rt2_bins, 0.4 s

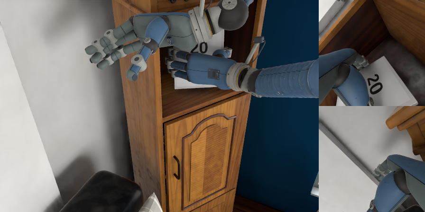R 861 -267 320, 85 38 -36, 39 -92 -7, 154, tips 26 -17 196, 37 167 199, 7 168 200, -22 168 194. L 520 -546 155, -21 -96 -19, -98 22 -1, 154, tips 27 30 189, 37 -179 193, 7 -176 195, -22 -176 190. Camera 932 431 677, -21 -78 -59, -96 28 -4

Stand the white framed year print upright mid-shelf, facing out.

0 128 128 128 128 128 128 0 128 128 128 128 128 128 128 128 128 128 128 128 139 117 126 126 126 173 0 128 128 128 128 128 128 128 128 128 128 128 128
